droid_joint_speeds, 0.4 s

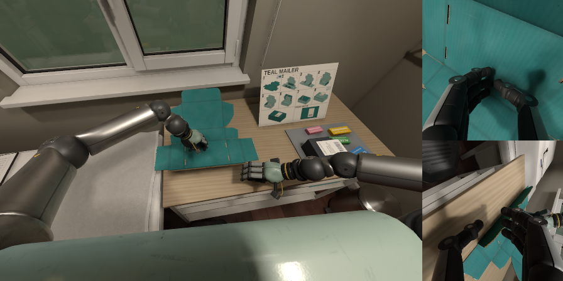R joints 78 85 -121 133 -18 3 46, 341 -178 78, 21 71 -67, 18 64 74, 32, tips 0 -26 145, 23 23 146, 0 23 146, -23 23 146. L joints 61 28 -76 91 -66 -20 72, 538 12 23, 13 -36 -93, -32 87 -38, 4, tips 0 11 144, 23 -10 147, 0 -11 147, -23 -10 147. Torso joints 733. Base. Head -5 55. Camera 123 -9 669, 57 -5 -82, -9 -100 0

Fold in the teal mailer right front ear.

[0.03, 0.00, 0.05, -0.14, -0.15, 0.25, -0.14, 0.75, 0.000, 0.000, 0.000, 0.000, 0.000, 0.000, 0.000, 0.000, 0.000, 0.000, 0.000, 0.000, 0.00, 0.00, 0.00, 0.01, 0.00, 0.00, 0.00, 0.82, 0.000, 0.000, 0.000, 0.000, 0.000, 0.000, 0.000, 0.000, 0.000, 0.000, 0.000, 0.000, 0.000, 0.000, 0.000, 0.000, 0.00, 0.00]
